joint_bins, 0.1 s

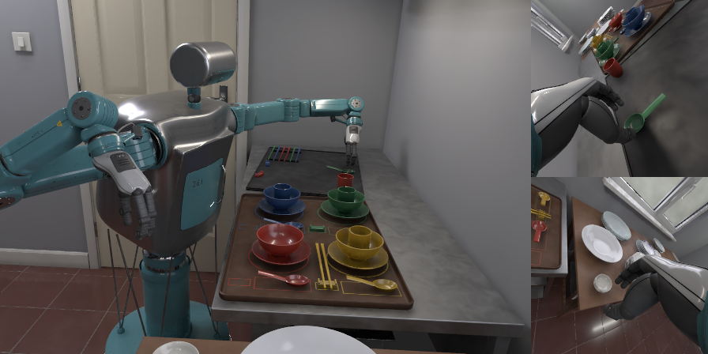R joints 121 116 -63 136 91 -94 38, 331 -466 202, 0 0 -100, 94 -34 0, 48, tips 15 15 124, 21 78 126, 4 78 125. L joints 103 78 -83 47 124 -97 -95, 459 591 68, 0 -1 -100, -37 93 0, 51, tips 15 -14 124, 21 -80 125, 4 -80 125. Torso joints 158. Base. Camera 839 -991 553, -40 85 -34, 90 44 3

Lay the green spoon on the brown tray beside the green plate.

128 128 128 128 128 128 128 128 128 128 128 128 128 128 128 128 128 128 128 128 128 128 128 128 134 128 128 128 128 128 128 128 128 128 128 128 128 128
